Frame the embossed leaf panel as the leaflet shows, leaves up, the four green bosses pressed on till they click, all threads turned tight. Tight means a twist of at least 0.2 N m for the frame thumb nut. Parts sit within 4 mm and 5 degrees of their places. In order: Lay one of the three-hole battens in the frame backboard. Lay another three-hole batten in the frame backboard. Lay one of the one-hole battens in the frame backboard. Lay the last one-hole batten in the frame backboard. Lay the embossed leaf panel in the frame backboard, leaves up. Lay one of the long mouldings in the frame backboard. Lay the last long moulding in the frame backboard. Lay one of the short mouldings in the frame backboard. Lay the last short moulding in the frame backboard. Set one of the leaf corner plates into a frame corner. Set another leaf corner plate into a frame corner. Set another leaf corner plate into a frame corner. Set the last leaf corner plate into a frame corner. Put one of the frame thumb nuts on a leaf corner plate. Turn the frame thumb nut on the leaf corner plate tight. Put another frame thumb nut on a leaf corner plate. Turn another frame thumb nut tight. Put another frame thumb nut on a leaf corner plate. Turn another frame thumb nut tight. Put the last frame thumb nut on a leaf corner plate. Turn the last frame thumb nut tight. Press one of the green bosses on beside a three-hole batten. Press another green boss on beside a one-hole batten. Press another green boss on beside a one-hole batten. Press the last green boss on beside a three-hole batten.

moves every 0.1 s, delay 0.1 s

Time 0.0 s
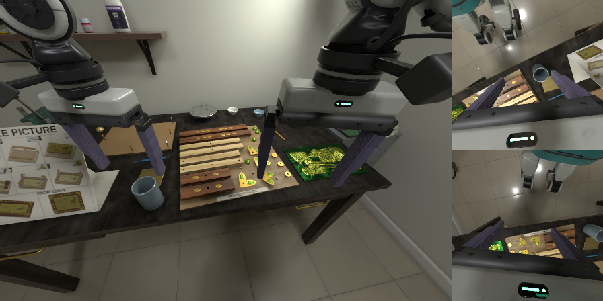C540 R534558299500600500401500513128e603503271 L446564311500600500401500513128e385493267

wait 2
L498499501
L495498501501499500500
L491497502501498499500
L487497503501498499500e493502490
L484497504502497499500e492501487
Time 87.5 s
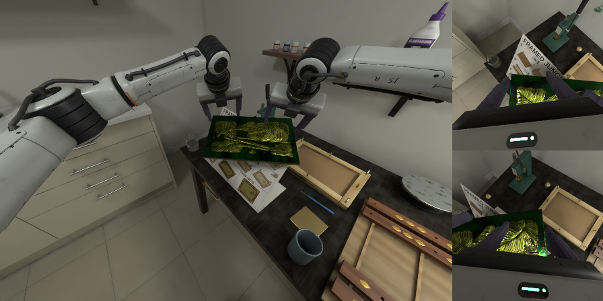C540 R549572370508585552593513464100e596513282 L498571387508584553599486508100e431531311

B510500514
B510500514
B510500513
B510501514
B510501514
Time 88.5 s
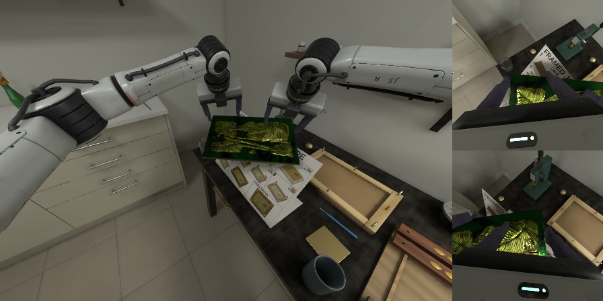C540 R549572370508585552593513464100e596513281 L498571387508584553599486508100e431531311

B506500507
B504500505
B503500504
hold
hold
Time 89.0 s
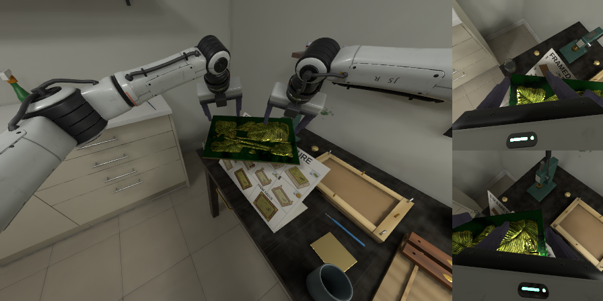C540 R549572370508585552593513464100e596513281 L498571387508584553599486508100e431531311

B501500502
B503500504
B504500506
B505500507
B507500509
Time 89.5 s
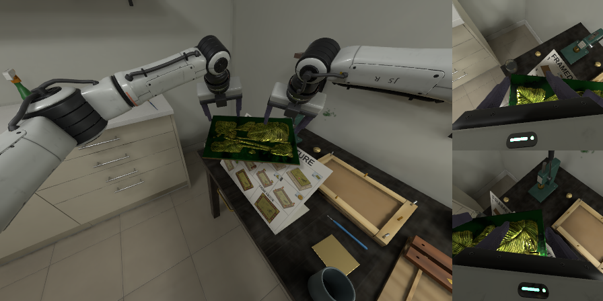C540 R549572370508585552593513464100e596513282 L498571387508584553599486508100e431531311

B508500510
B508500512
B509500513
B510500513
B510500513
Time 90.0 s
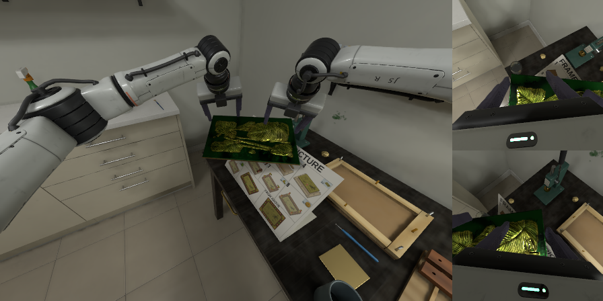C540 R549572370508585552593513464100e596513282 L498571387508584553599486508100e431531311

B510500514
B510500514
B510500514
B509500513
B509500512
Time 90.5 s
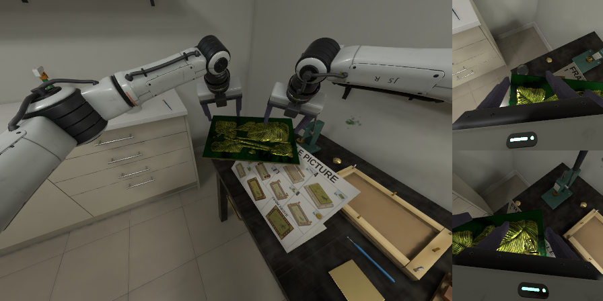C540 R549572370508585552593513464100e595513282 L498571387508584553599486508100e431531311

B508501511
B507501510
B506500509
B506499508
B504500506
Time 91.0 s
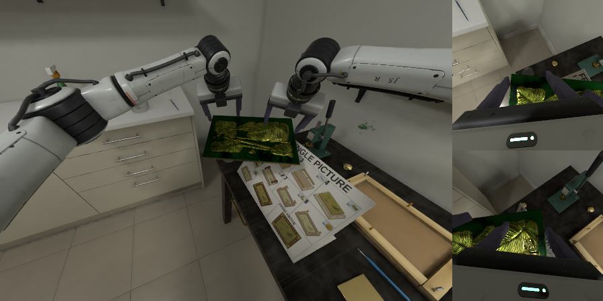C540 R549572370508585552593513464100e596513281 L498571387508584553599486508100e431531311

B503500504
hold
hold
B501500502
B503500504
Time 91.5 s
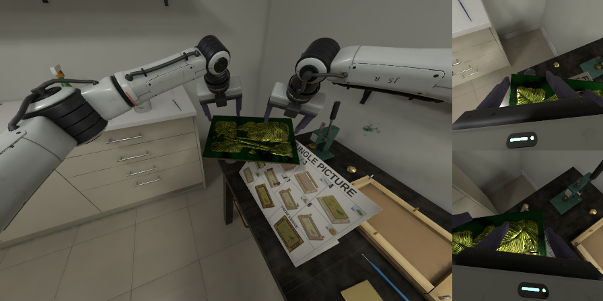C540 R549572370508585552593513464100e596513281 L498571387508584553599486508100e431531311

B504500506
B505500507
B506500508
B508500510
B509500512
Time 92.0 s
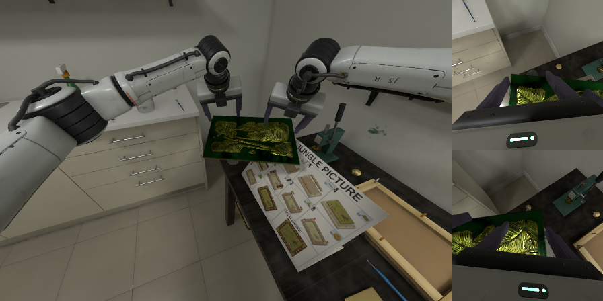C540 R549572370508585552593513464100e596513281 L498571387508584553599486508100e431531311

B509500513
B509501513
B510501513
B510500514
B510500514
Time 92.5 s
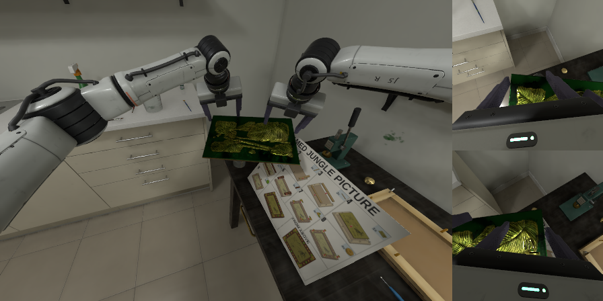C540 R549572370508585552593513464100e596513282 L498571387508584553599486508100e431531311

B510500513
B510500513
B509500513
B508500512
B507500510
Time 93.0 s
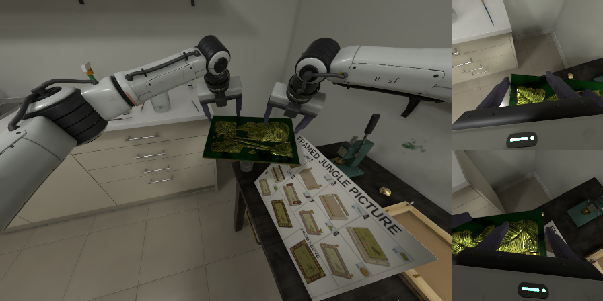C540 R549572370508585552593513464100e595513282 L498571387508584553599486508100e431531311

B506500508
B505500507
B504500506
B503500504
hold
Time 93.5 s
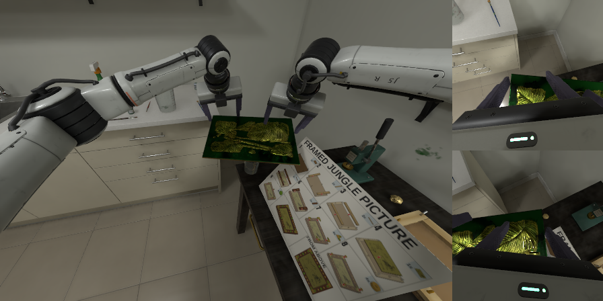C540 R549572370508585552593513464100e596513281 L498571387508584553599486508100e431531311

hold
hold
hold
B500500499
B500500496
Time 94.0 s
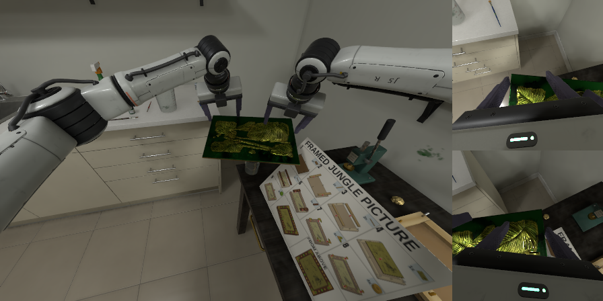C540 R549572370508585552593513464100e596513281 L498571387508584553599486508100e431531311

B500500494
B500500493
B500500491
B500500489
B500500488
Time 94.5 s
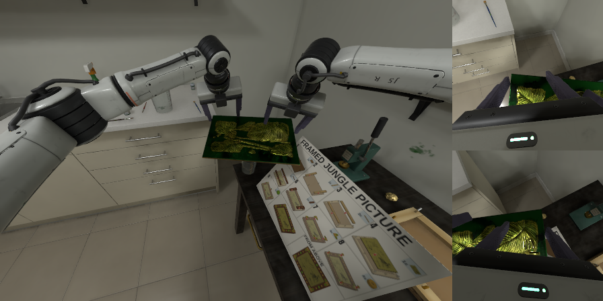C540 R549572370508585552593513464100e596513281 L498571387508584553599486508100e431531311

B500500487
B500500485
B500500484
B500500484
B500500484
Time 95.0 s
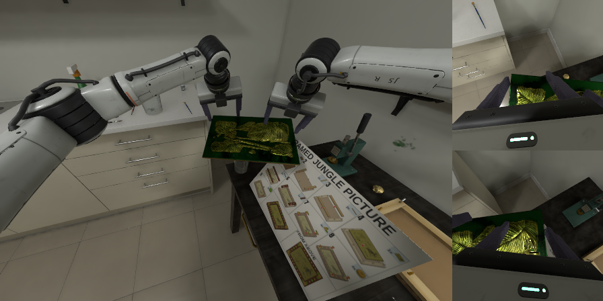C540 R549572370508585552593513464100e596513281 L498571387508584553599486508100e431531311

B499500483
B499500483
B500500483
B500500484
B500500485
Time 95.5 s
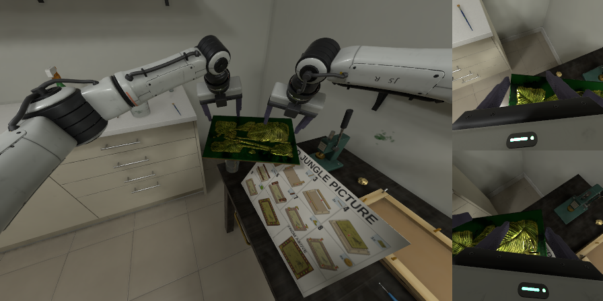C540 R549572370508585552593513464100e596513281 L498571387508584553599486508100e431531311

B500500485
B500500486
B500500488
B500500489
B500500490
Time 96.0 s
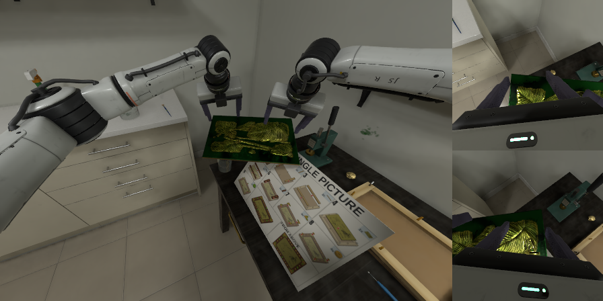C540 R549572370508585552593513464100e596513281 L498571387508584553599486508100e431531311

B500500492
B500500494
B499500496
B499500497
hold
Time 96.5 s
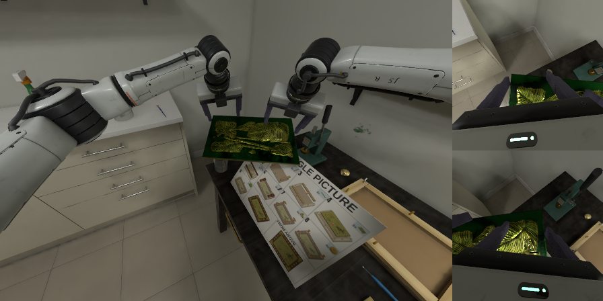C540 R549572370508585552593513464100e596513281 L498571387508584553599486508100e431531311

B501500499
B501500497
B500500495
B499500493
B500500491
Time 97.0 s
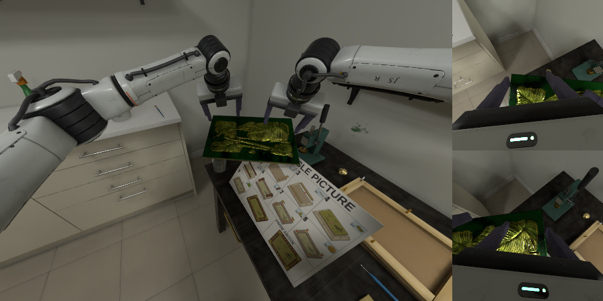C540 R549572370508585552593513464100e596513281 L498571387508584553599486508100e431531311

B500500489
B500500488
B500500487
B500500486
B499500485
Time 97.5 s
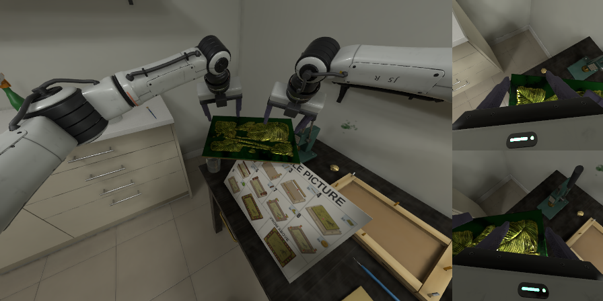C540 R549571370508585552593513464100e595513282 L497571387507585553599487508100e431531311

L518497493499502495500 B499500484
B500500484
B500500483
B500500483
B500500483
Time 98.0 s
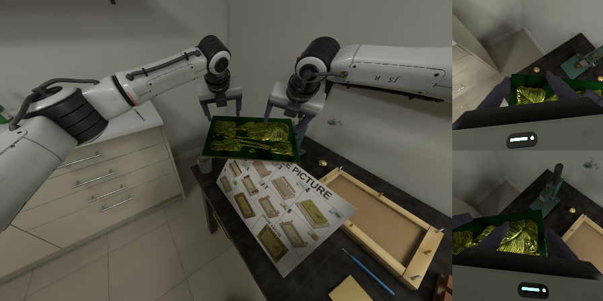C540 R549571370508585552593513464100e595513282 L497571387507585553599487508100e431531310

B500500484
B500500484
B500500485
B500500486
B499500487
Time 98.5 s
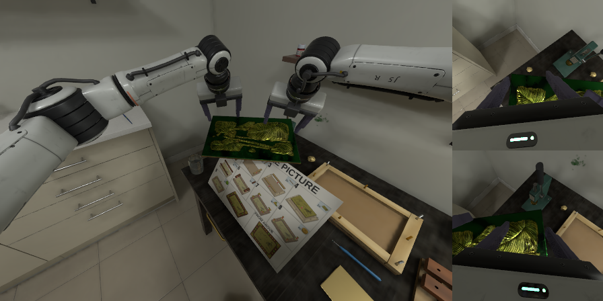C540 R549571370508585552593513464100e596513281 L497571387507585553599487508100e432531311

B499500488
B500500490
B500500492
B500500494
B500500495
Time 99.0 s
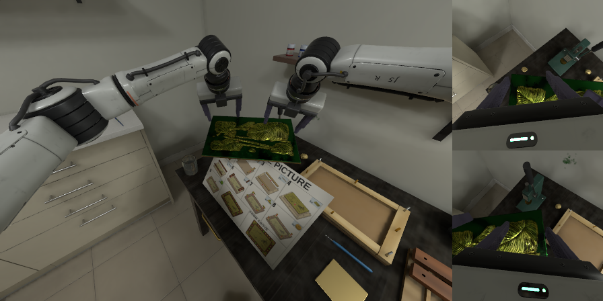C540 R549571370508585552593513464100e596513281 L497571387507585553599487508100e432531311

hold
B500500499
B500500499
B500500497
B500500495
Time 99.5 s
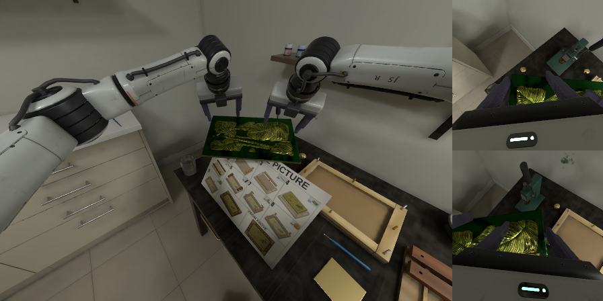C540 R549571370508585552593513464100e596513281 L497571387507585553599487508100e432531311

B500500494
B500500493
B500500491
B500500489
B500500488
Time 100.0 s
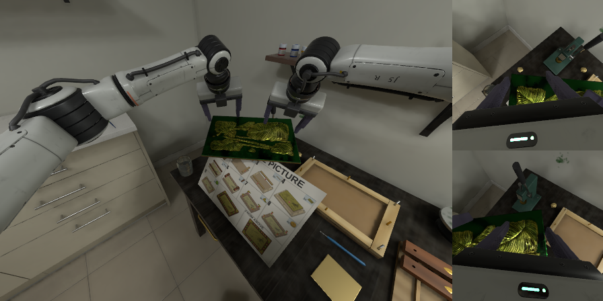C540 R549571370508585552593513464100e596513281 L497571387507585553599487508100e432531311

B500500487
B500500486
B499500485
B499500484
B500500483
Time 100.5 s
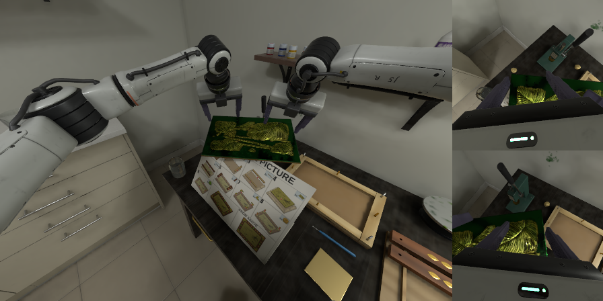C540 R549571370508585552593513464100e596513281 L497571387507585553599487508100e432531311

B500500483
B500500483
B500500483
B500500484
B500500484
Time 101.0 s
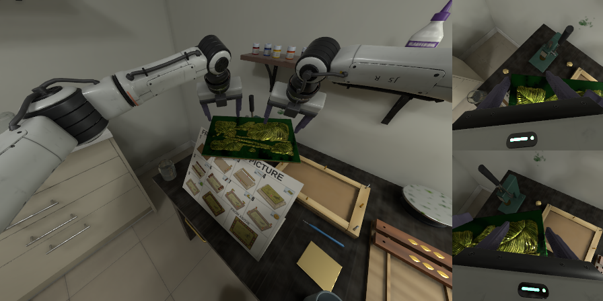C540 R549571370508585552593513464100e596513281 L497571387507585553599487508100e432531311

B500500484
B499500485
B499500486
B500500486
B500500488
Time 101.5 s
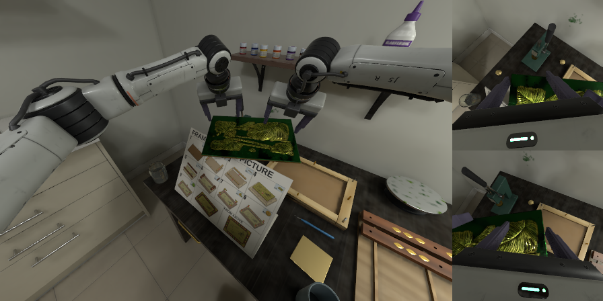C540 R549571370508585552593513464100e596513281 L497571387507585553599487508100e432531311

B500500489
B500500491
B500500492
B500500494
B500500495
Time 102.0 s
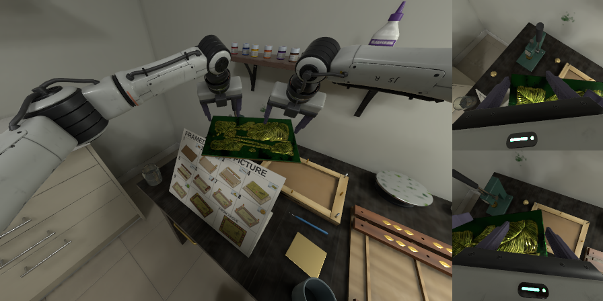C540 R549571370508585552593513464100e596513281 L497571387507585553599487508100e432531311

hold
hold
B500500499
B500500497
B500500496
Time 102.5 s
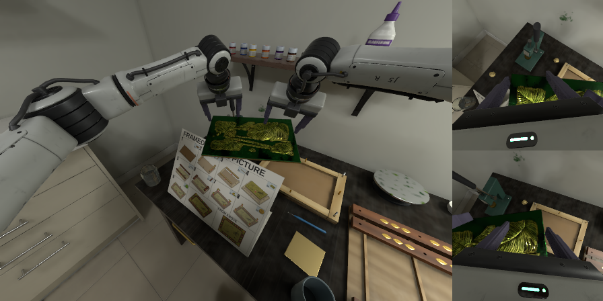C540 R549571370508585552593513464100e596513281 L497571387507585553599487508100e432531311

B500500495
B500500493
B500500491
B500500490
B500500489
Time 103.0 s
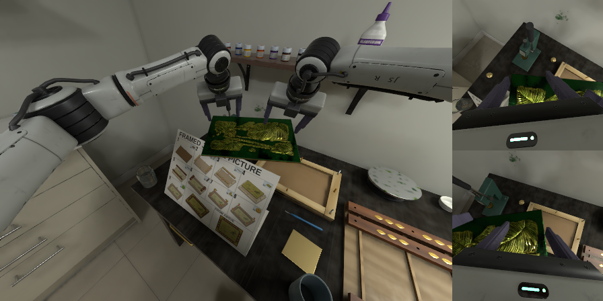C540 R549571370508585552593513464100e596513281 L497571387507585553599487508100e432531311

B500500488
B499500486
B499500485
B500500485
B500500485
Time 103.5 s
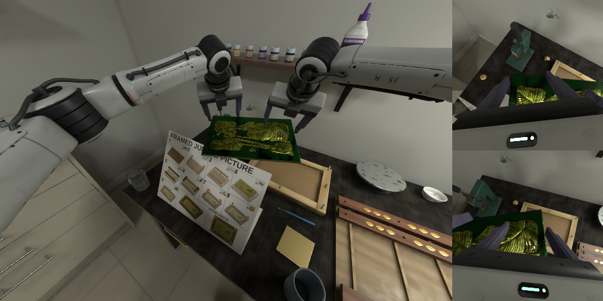C540 R549571370508585552593513464100e596513281 L497571387507585553599487508100e432531311

B500500484
B500500483
B500500483
B500500483
B500500483
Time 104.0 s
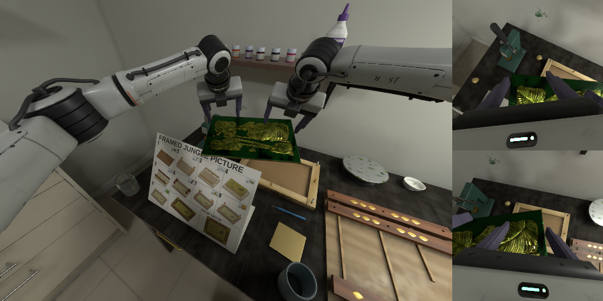C540 R549571370508585552593513464100e596513281 L497571387507585553599487508100e432531311

B499500483
B499500483
B500500484
B500500485
B500500486
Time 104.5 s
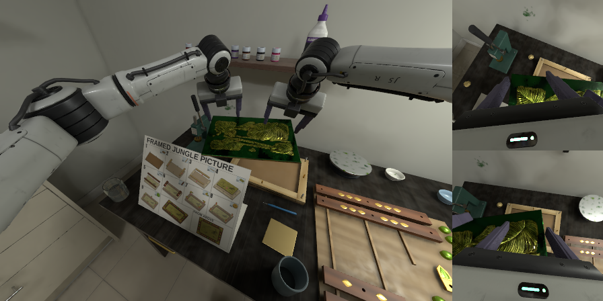C540 R549571370508585552593513464100e596513281 L497571387507585553599487508100e432530311

B500500487
B500500488
B500500489
B500500490
B500500492
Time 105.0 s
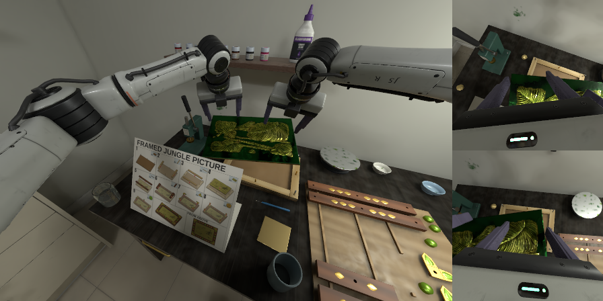C540 R549572370508585552593513464100e595513281 L497571387507584553599487508100e431531311

B500500493
B500500495
B500500496
hold
hold
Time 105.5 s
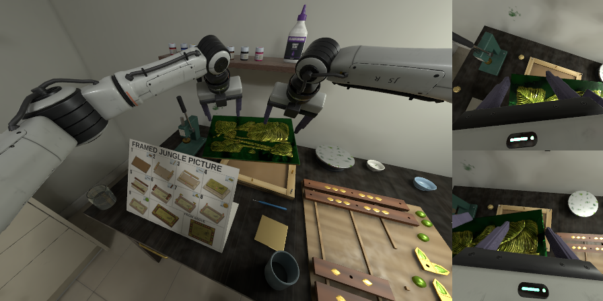C540 R549572370508585552593513464100e596513281 L497571387507584553599487508100e431531311

B500500499
B499500496
B499500494
B500500493
B500500492
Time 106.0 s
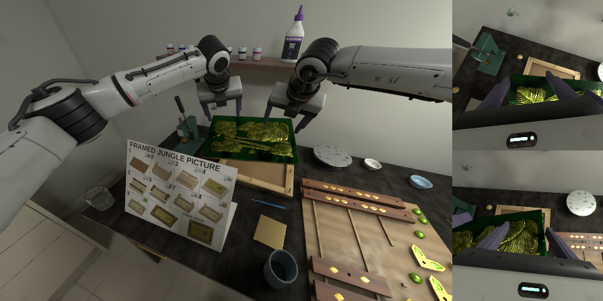C540 R549571370508585552593513464100e596513281 L497571387507584553599487508100e431531311

B500500490
B500500488
B500500487
B500500486
B500500485
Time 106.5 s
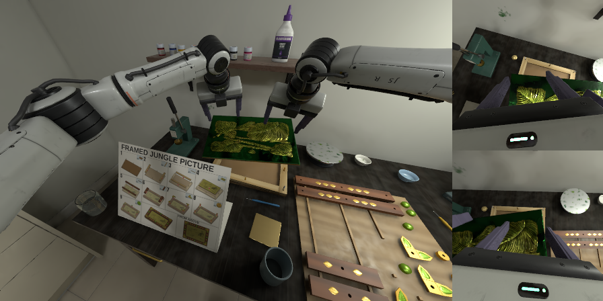C540 R549572370508585552593513464100e595513282 L497571387507584553599487508100e431531310

B500500484
B500500483
B500500483
B499500483
B499500483
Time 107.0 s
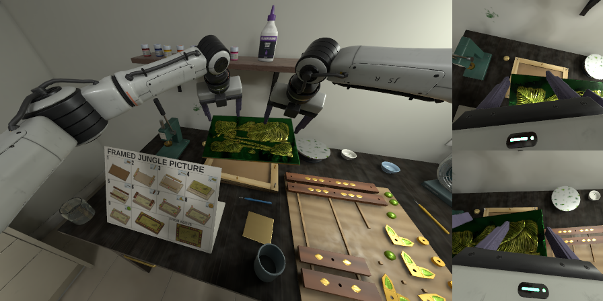C540 R549572370508585552593513464100e595513282 L497571387507584553599487508100e431531310

B500500484
B500500484
B500500485
B500500486
B500500487
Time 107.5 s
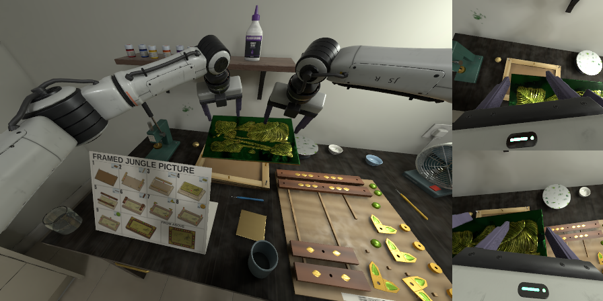C540 R549572370508585552593513464100e595513282 L497571387507584553599487508100e431531310

B500500488
B500500490
B500500492
B500500493
B500500495
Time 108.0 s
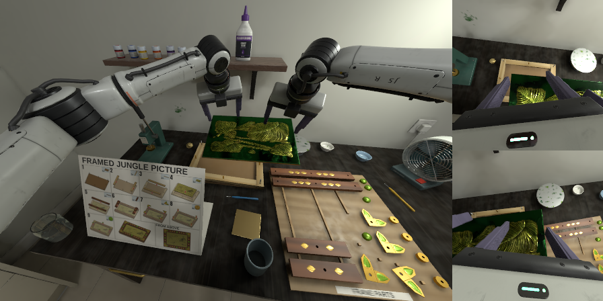C540 R549572370508585552593513464100e596513281 L497571387507584553599487508100e431531311

B500500497
hold
hold
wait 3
R480501503 L515503495
R478506505 L513509497
